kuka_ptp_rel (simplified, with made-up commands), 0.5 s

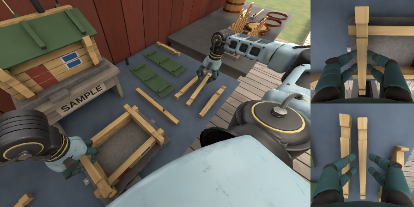R joints 76 94 -87 87 -89 79 -25, 375 -576 857, 0 0 -100, -95 -31 0, 28, tips 19 -22 131, 19 22 131, -19 23 131, -19 -22 131. L joints 109 41 -107 136 -83 77 12, 305 96 914, 0 0 -100, 18 -98 0, 15, tips 18 15 129, 19 -16 131, -19 -16 131, -19 15 130. Torso joints 647. Base. Camera 112 -44 1337, 48 -33 -81, -57 -82 0

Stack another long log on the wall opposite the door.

R: PTP_REL {A1 -2.11, A2 -0.75, A3 -1.76, A4 -0.70, A5 0.32, A6 -3.86, A7 -0.05}
R: GRIP(28.5)
L: PTP_REL {A1 -1.97, A2 -1.48, A3 -2.08, A4 -0.60, A5 -3.07, A6 -0.87, A7 0.58}
L: GRIP(0.0)
L: SET_thumb({thumb_x 0.0, thumb_y 1.4, thumb_z 1.4})
L: SET_index({index_x 0.0, index_y 0.1, index_z -1.5})
L: SET_middle({middle_x 0.0, middle_y 0.1, middle_z -1.6})
